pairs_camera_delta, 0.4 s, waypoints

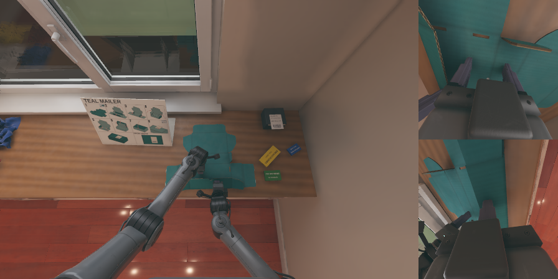R 42 233 922, 0 -23 97, 0 97 23, 0. L -48 148 979, -1 36 93, -1 -93 36, 70. Base. Head 0 69. Camera 1721, 0 -36 -93

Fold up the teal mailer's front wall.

R: position x=+0 y=+22 z=-27 rotation rx=+3.4 ry=+0.0 rz=+0.0 | L: position x=-1 y=+5 z=+4 rotation rx=+0.0 ry=-0.2 rz=+0.7 grip=+1 | base forward=+0 left=+0 turn_left=+0.0 | head pan=+0.1 tilt=+0.0
